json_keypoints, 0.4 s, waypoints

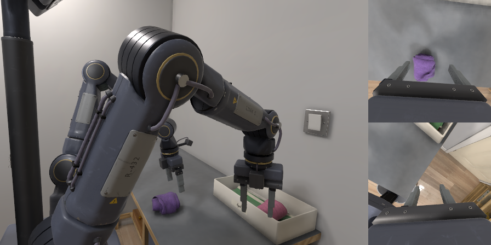R 482 -204 942, 8 0 -100, 64 -77 5, 52. L 413 147 876, 19 -1 -98, -1 -100 1, 102. Base. Camera 79 -566 1231, 45 88 -14, 89 -45 4
{"right": {"points": [472.4, -203.8, 1061.2, 459.4, -176.2, 939.7, 505.1, -231.6, 943.5]}, "left": {"points": [389.9, 147.9, 993.3, 412.3, 85.8, 876.1, 413.7, 207.4, 875.0]}, "base": [0.0, 0.0, 0.000]}

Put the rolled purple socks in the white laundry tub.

{"right": {"points": [472.7, -204.2, 1061.3, 460.0, -177.0, 939.7, 505.7, -232.5, 943.7]}, "left": {"points": [366.3, 160.4, 985.2, 388.1, 98.5, 867.8, 389.4, 220.1, 866.9]}, "base": [0.1, -0.6, 0.000]}
